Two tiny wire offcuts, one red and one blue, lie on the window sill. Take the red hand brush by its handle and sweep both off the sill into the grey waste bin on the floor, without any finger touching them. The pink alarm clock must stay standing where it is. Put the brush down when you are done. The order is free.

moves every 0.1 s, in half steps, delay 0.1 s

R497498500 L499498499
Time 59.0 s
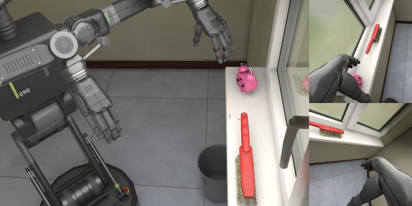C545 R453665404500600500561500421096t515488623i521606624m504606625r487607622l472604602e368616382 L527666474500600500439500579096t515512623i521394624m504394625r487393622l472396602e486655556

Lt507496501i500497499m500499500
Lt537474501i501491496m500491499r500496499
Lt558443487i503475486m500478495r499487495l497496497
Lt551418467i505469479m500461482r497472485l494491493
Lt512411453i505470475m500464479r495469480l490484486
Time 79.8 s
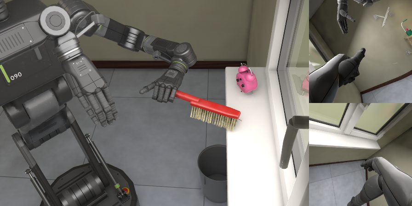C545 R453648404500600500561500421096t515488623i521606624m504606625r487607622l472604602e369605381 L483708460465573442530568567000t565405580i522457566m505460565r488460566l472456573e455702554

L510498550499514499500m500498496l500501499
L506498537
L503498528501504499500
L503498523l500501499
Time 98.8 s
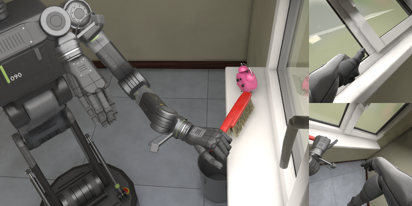C545 R453648404500600500561500421096t515488623i521606624m504606625r487607622l472604602e370605381 L530707395558570458443571540000t565405580i522457566m505461564r488461565l472458569e460713496

L469492514503518503500e521490544
Le510494518
R496498499 L496498499
hold
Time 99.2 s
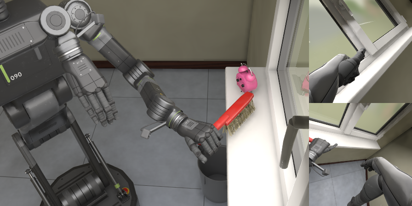C545 R453648404500600500561500421096t515488623i521606624m504606625r487607622l472604602e370605381 L523706398550572451447570548000t565405580i522457566m505461564r488461565l472458569e464711505

L497496500503500497500
hold
hold
hold
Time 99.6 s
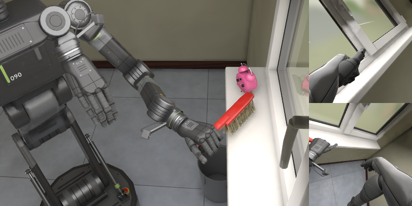C545 R453648404500600500561500421096t515488623i521606624m504606625r487607622l472604602e370605381 L523706397550571451447570548000t565405580i522457566m505461564r488461565l472458569e464711505

L473496516503512500500
L449496531503524500500e520486571
L432496551504532499500e528476602
L426496559504536499500e530462612
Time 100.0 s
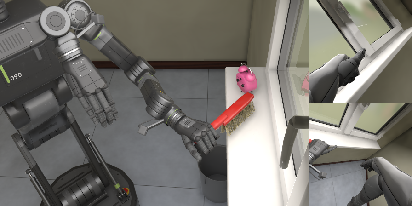C545 R453648404500600500561500421096t515488623i521606624m504606625r487607622l472604602e370605381 L518706400546572448451570552000t565405580i522457566m505461564r488461565l472458569e465711512

L428496566503538500500e532446617
L432496568503540500500e532430617
L438498571503540500500e532418615
L442496575501540499500e530404609
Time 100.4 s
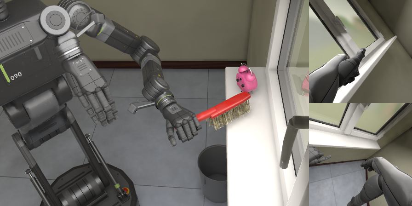C545 R453648404500600500561500421096t515488623i521606624m504606625r487607622l472604602e370605381 L502706414529572437468569565000t565405580i522457566m505461564r488461565l472458569e472697540

L448498578501540499500e525394599
L453496581504540499500e520388588
L463496574504536499500e516396569
L472494562501530499500e510412550
